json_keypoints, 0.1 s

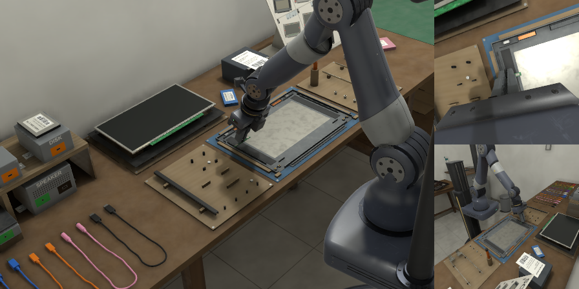R 526 -30 847, 38 -6 -92, -16 -99 0, 7. Camera -263 1010 1816, 51 -61 -60, -80 -60 -7
{"arm": {"points": [480.2, -23.2, 958.2, 527.9, -16.7, 847.4, 523.5, -43.5, 847.3]}}

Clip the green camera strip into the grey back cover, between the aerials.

{"arm": {"points": [508.7, -69.8, 960.8, 548.9, -62.1, 847.2, 544.6, -88.9, 847.1]}}
